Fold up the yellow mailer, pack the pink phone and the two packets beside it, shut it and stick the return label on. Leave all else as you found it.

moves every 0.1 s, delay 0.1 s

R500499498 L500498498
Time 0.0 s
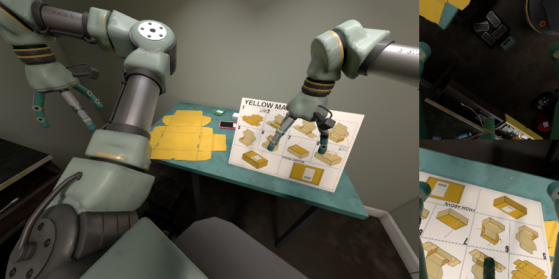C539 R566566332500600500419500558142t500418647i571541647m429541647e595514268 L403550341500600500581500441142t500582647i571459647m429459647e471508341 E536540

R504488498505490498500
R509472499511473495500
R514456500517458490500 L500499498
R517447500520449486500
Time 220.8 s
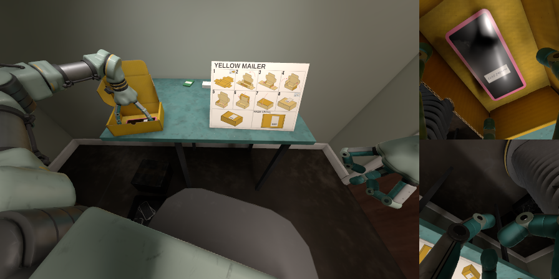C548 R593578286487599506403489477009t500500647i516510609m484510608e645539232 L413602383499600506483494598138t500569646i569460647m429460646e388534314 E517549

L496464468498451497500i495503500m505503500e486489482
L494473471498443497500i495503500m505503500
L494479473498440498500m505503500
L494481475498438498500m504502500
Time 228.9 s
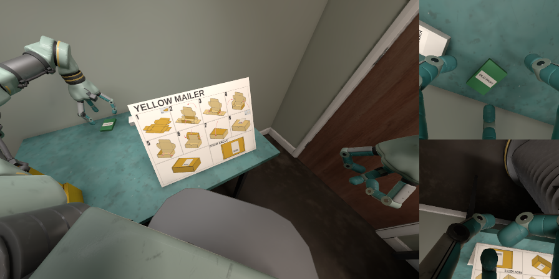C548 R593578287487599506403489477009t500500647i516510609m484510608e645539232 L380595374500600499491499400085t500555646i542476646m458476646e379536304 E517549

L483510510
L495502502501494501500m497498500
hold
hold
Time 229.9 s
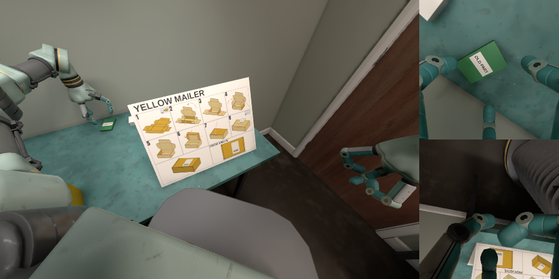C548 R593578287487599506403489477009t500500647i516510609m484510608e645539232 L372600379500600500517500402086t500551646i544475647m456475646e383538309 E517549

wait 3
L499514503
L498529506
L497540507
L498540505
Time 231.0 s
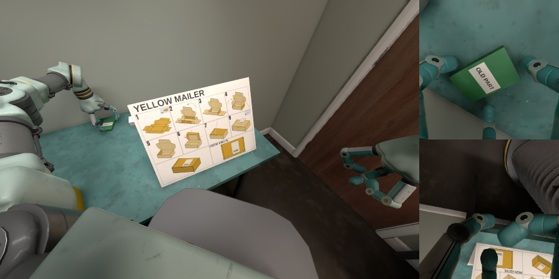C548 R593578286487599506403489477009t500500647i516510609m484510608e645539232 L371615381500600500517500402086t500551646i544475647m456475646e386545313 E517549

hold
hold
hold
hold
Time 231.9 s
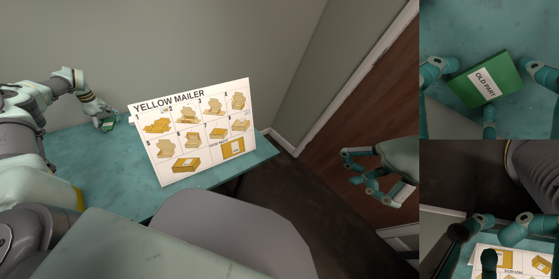C548 R593578287487599506403489477009t500500647i516510609m484510608e645539232 L371618382500600501517501402079t500547646i541476646m458476646e386546314 E517549

Lt500495500i496502500m505502500
Lt500495500i496503500m504502500
Lt500495500m504502500
Lt500495500i496503500m504502500
L500501498t500495500i496502501m504502501
Lt500495500m504502501
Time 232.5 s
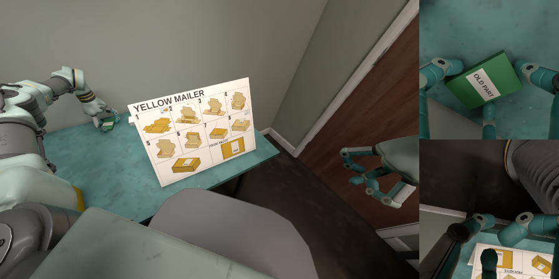C548 R593578287487599506403489477009t500500647i516510609m484510608e645539232 L371618382500600500517500402069t500542647i537479646m462478646e386546314 E517549

Lt500495500i496502500m504503500
Lt500495500i495502500
Lt500495500m505502500
Lt500495500i499500500m501500500
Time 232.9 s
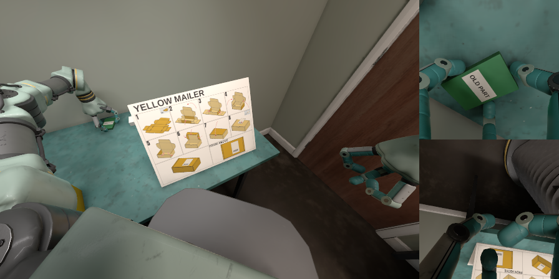C548 R593578287487599506403489477009t500500647i516510609m484510608e645539232 L371618382500600501517501402062t500536647i535480647m465480647e386546314 E517549

Lt500498500i498501500m502501500
Lt500496499i494504499m506504499
Lt500493497i489507497m511506497
Lt500491497i487508497m513507497
hold
Li488505498
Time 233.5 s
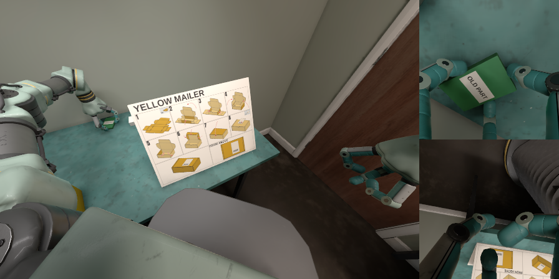C548 R593578287487599506403489477009t500500647i516510609m484510608e645539232 L371618382500600501517501402057t500532646i534481646m466482646e386546314 E517549

Lm512504498
hold
Lt500495499
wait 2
L500498498i487504497
L500495498
L500492498
L500487498i486504497m513504497
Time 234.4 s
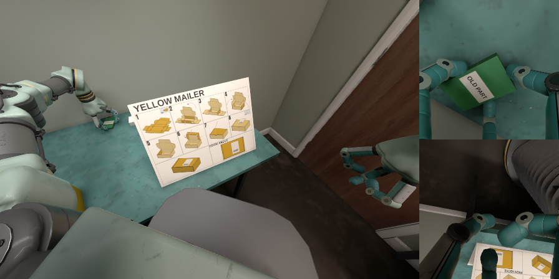C548 R593578287487599506403489477009t500500647i516510609m484510608e645539232 L371618382500600500517500402056t500532646i533481646m467481646e386546314 E517549

L501482497
L501478497
L502475495
L502474495m514503497
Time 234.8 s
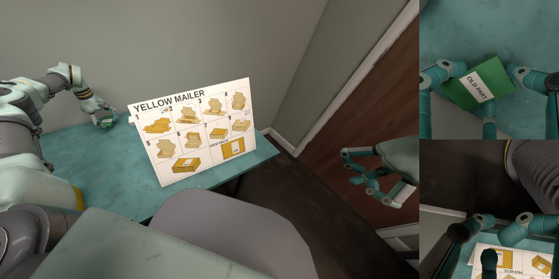C548 R593578286487599506403489477009t500500647i516510609m484510608e645539232 L371613381500600500517500401056t500531646i533481646m466481646e386544313 E517549

L503479495t500496499
Li487504497
Lm513503497
Li487503497
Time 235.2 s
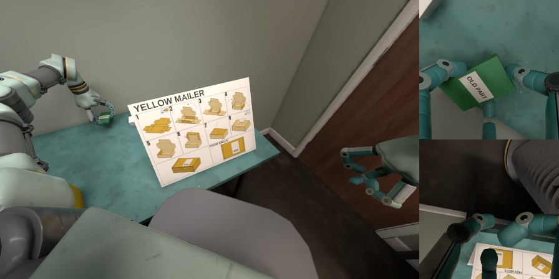C548 R593578286487599506403489477009t500500647i516510609m484510608e645539232 L372607381500600500517500402056t500531646i533481646m467481646e384541311 E517549

hold
hold
L508484494
L515470489t500497499
L522458485e489480484
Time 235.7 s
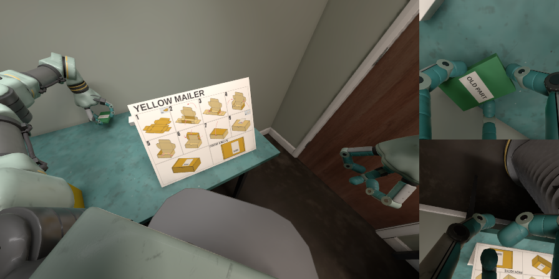C548 R593578286487599506403489477009t500500647i516510609m484510608e645539232 L373605380500600500517500401056t500531646i533481646m467481646e384541311 E517549

L524454483
L525453482
L525453483
L525454483499501500500
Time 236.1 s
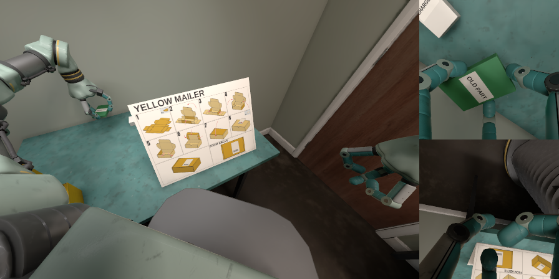C548 R593578287487599506403489477009t500500647i516510609m484510608e645539232 L380592375500600501517501401056t500531646i533481646m467481646e380535305 E517549

L526455482499502500500i486503497
L528458480499507500500m514503497
L531461477500514500500
L534469474500523500500t500498500i487503497
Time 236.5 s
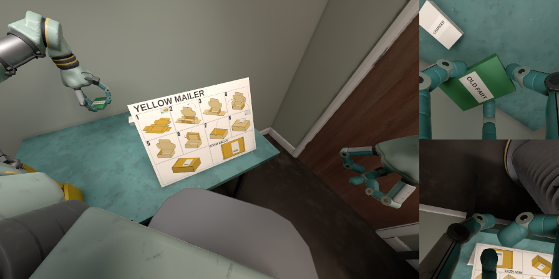C548 R593578287487599506403489477009t500500647i516510609m484510608e645539232 L388578370500600500514500401056t500531646i533480646m467481646e378531301 E517549

L536476473500530500500m514502497
L537484473499535500500
L536488474499537500500
L535491475499538499500
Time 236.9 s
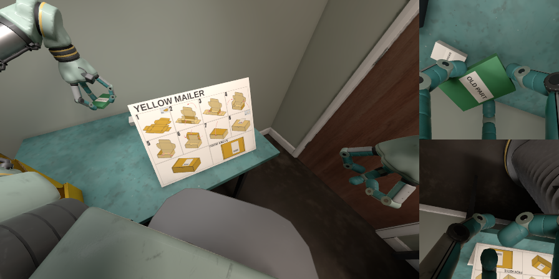C548 R593578287487599506403489477009t500500647i516510609m484510608e645539232 L399571362499600500482500402056t500532646i533480646m467481646e376529298 E517549

L533492476499536499500i486502497
L524494482500526499500m513503497
hold
L505498495500505500500
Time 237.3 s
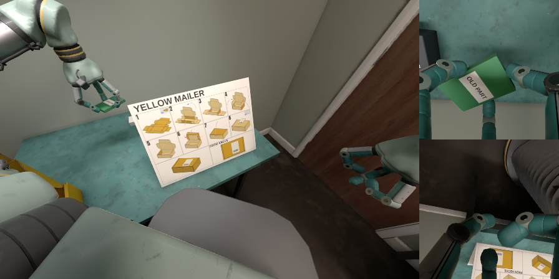C548 R593578287487599506403489477009t500500647i516510609m484510608e645539232 L409569355500600500448500415056t500531646i533480646m467481646e375528296 E517549

hold
hold
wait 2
B498498500
B491494501
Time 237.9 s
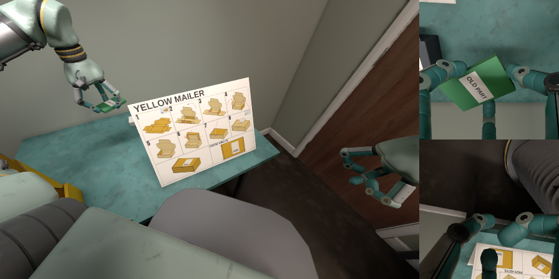C548 R593578287487599506403489477009t500500647i516510609m484510608e645539232 L410569355500600500446500416056t500531646i533480646m467481646e375528296 E517549

B482487501
L501496495 B472479502
B463472502
B455466503
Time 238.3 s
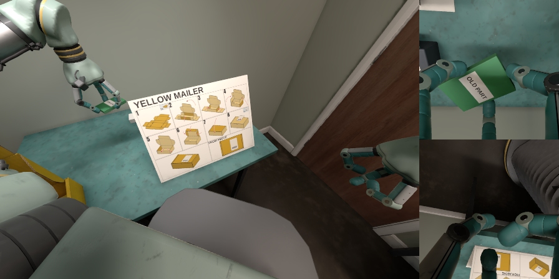C549 R593578285488599506403489477009t500500647i516510609m484510608e646539229 L410569354500600499446499416056t500531646i533480646m467481646e376528294 E517549

B449462503
B445459504
B443458504
B443457504
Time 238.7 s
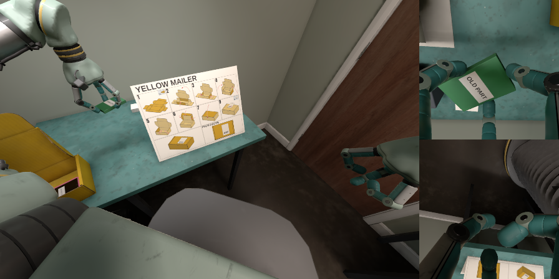C548 R593578286487599506403489477009t500500647i516510609m484510608e645539231 L410569355500600500446500416056t500531646i533480646m467481646e375528296 E517549

B445459504
B449462504
B455466503
B462471502
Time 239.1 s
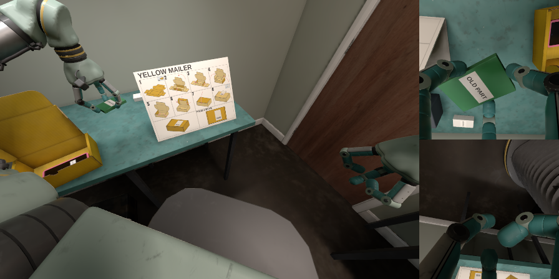C548 R593578287487599506403489477009t500500647i516510609m484510608e644539233 L409568355500600500446500416056t500531646i533480646m467481646e375528297 E517549

B470478502
B480485502
B490492501
B498498506
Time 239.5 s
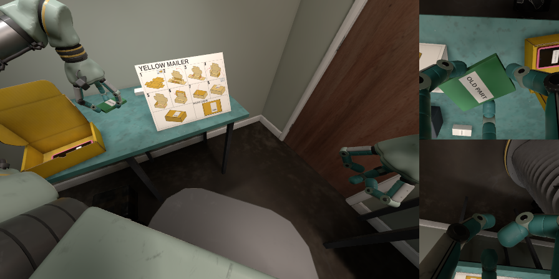C548 R593578288487599507403489477009t500500647i516510609m484510608e644539234 L410568356500600500446500416056t500531646i533480646m467481646e375528298 E517549

B503500518
B506499535
B508498550
B510498563
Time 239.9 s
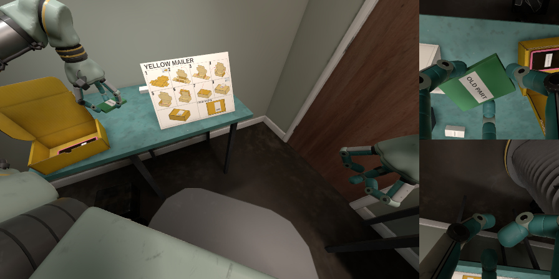C548 R593578287487599506403489477009t500500647i516510609m484510608e645539232 L410569355500600500446500416056t500531646i533480646m467481646e376528296 E517549

B511498571
B512497576
B512497577
B512498575
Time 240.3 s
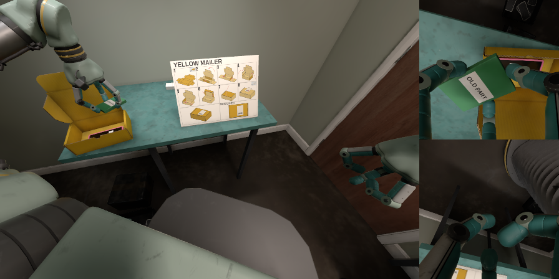C548 R593578287487599506403489477009t500500647i516510609m484510608e645539232 L409569355500600500446500416056t500531646i533480646m467481646e375528296 E517549

B511498567
B509498556
B506498543
B504499527
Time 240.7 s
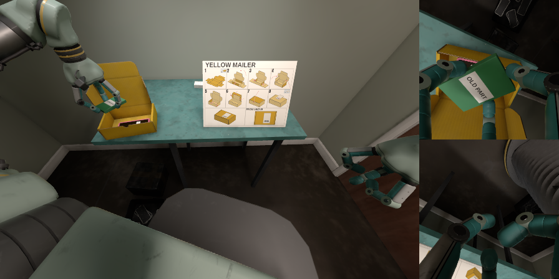C548 R593578286487599506403489477009t500500647i516510609m484510608e645539232 L409569355500600500446500416056t500531646i533480646m467481646e375528296 E517549

hold
hold
hold
hold
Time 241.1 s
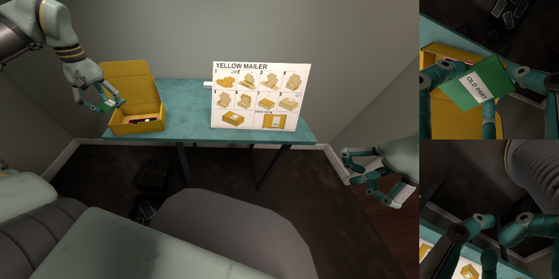C548 R593578286487599506403489477009t500500647i516510609m484510608e645539232 L409569355500600500446500416056t500531646i533480646m467481646e375528296 E517549

hold
L501510512500511500500
L502521524500521500500
L503531536500531500500
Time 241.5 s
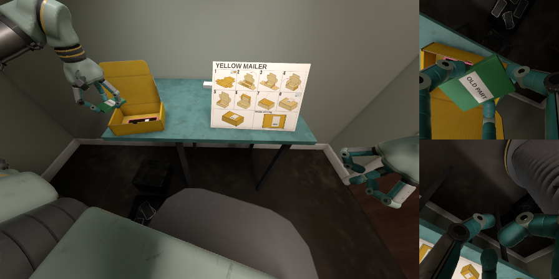C548 R593578287487599506403489477009t500500647i516510609m484510608e645539232 L410569355500600500445500417056t500531646i533480646m467481646e375528296 E517549

L504535540500534500500
L503535542501535500500
L502535543501535500500
L501535544501535499500
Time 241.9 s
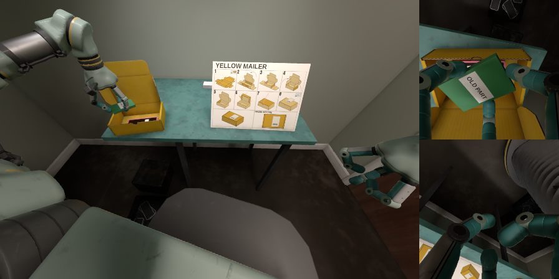C548 R593578287487599506403489477009t500500647i516510609m484510608e645539232 L411580367500600499420499440056t500531646i533480646m467481646e381528304 E517549

L501536543501534499500
L501538537501528500500
L501540527501521500500
L500542515501513500500
